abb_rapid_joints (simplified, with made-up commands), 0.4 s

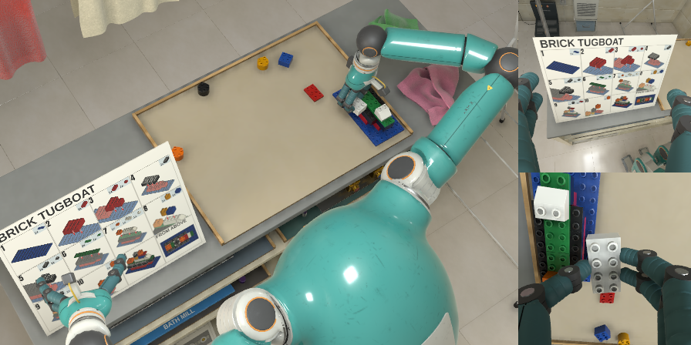R joints 82 117 -54 126 110 -80 -57, 363 -393 116, 0 1 -100, -2 100 1, 25, tips 0 -21 145, 12 21 146, -12 21 146. L joints 134 147 -66 118 -47 77 -96, 327 426 380, 73 -37 -58, -38 -92 11, 126, tips 0 75 145, 12 -74 147, -12 -74 147. Torso joints 396. Base. Camera -225 591 1720, 32 -36 -87, -68 -73 5
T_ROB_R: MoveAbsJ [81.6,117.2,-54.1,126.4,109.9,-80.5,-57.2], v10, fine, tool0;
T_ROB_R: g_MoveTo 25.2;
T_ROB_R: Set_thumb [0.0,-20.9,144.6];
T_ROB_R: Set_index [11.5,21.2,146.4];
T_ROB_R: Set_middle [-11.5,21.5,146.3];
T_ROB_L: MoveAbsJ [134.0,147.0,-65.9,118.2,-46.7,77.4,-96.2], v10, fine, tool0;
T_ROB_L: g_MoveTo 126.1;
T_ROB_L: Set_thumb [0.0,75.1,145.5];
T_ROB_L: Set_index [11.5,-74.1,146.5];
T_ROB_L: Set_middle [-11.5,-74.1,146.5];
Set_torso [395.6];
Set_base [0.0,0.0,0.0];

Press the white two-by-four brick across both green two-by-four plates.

T_ROB_R: MoveAbsJ [83.3,124.0,-62.3,121.8,110.9,-77.7,-59.3], v150, fine, tool0;
T_ROB_R: g_MoveTo 10.5;
T_ROB_R: Set_thumb [0.0,5.7,132.1];
T_ROB_R: Set_index [11.5,-0.8,137.5];
T_ROB_R: Set_middle [-11.5,-0.5,137.3];
T_ROB_L: MoveAbsJ [133.9,147.1,-66.1,118.3,-46.8,77.2,-96.3], v10, fine, tool0;
Set_torso [396.7];
Set_base [0.1,-0.1,0.0];
